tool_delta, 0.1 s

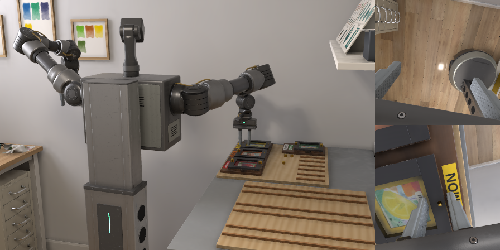R 278 607 2129, 0 100 0, -96 0 28, 30. L -593 419 2223, 0 100 0, 94 0 -35, 110. Base. Camera 650, 0 23 97, 100 1 0

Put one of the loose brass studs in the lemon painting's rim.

R500499495500500499506 L500500500 B500500500
